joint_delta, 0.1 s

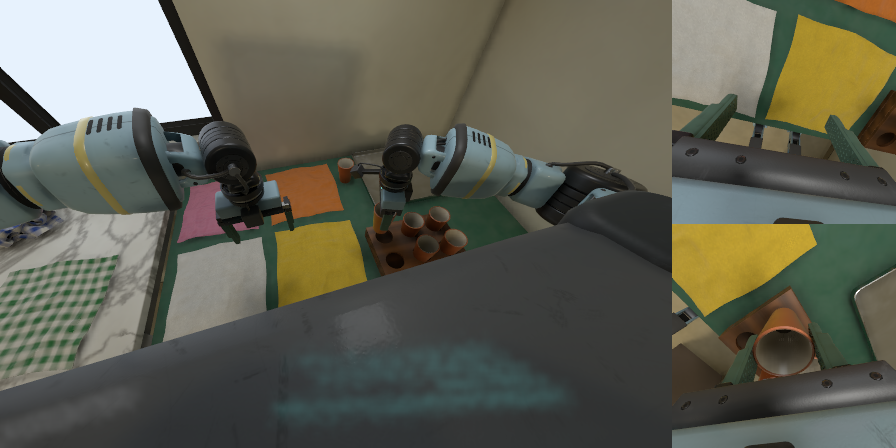R joints 73 50 -69 111 72 -94 -12, 427 -251 134, 0 0 -100, 93 -38 0, 59. L joints 107 21 -101 101 -88 80 -100, 429 52 189, 0 0 -100, 0 -100 0, 110. Torso joints 494. Base. Camera 114 -21 608, 56 -17 -81, -29 -96 0

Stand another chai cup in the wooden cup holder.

R493546485584505510461497 L501500500501500501501500 B500500500
